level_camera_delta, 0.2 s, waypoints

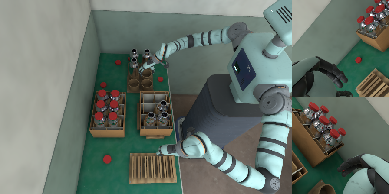R 57 838 719, 0 100 0, -98 0 -17, 60, tips 13 3 104, 20 76 106, 5 76 105. L 132 774 195, 0 100 0, 100 0 3, 16, tips 12 -26 105, 20 -54 105, 5 -54 106. Base. Camera 1086, 5 84 54, 100 -6 0

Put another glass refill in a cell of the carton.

R475499546501508500500t500500500m500500500 L500500500500500500499t500500500i500500500m500500500 B500500500
